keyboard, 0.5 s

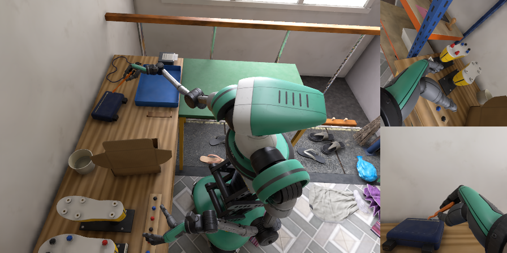R -366 930 1089, -70 46 -54, -69 -64 35, 1, tips 14 34 124, 16 55 126, 7 45 63, -10 43 56, -22 42 51. L -106 914 242, -76 33 56, 49 -27 83, 96, tips 15 12 123, 21 -106 124, 4 -106 125, -13 -107 122, -28 -104 102. Base. Camera 1094, 3 79 61, 100 -3 0

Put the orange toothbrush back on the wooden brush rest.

R> d40 r10 s28 i22 q7 j3 x1
